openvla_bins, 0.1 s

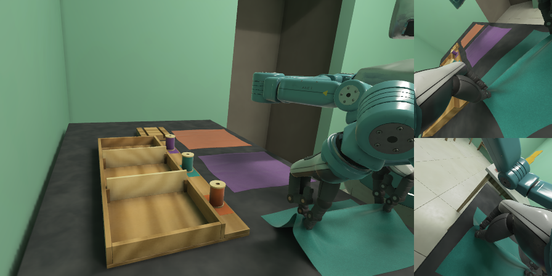R 352 131 507, -7 96 27, 36 28 -89, 0, tips 15 37 125, 17 51 125, 6 45 62. L 167 137 435, -7 96 27, 36 28 -89, 0, tips 16 -41 125, 18 -54 126, 6 -45 63. Base. Camera 1087, 7 -96 -28

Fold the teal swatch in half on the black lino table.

129 118 123 128 128 128 1 128 128 128 128 128 128 128 128 128 130 118 123 128 128 128 1 128 128 128 128 128 128 128 128 128 128 128 128
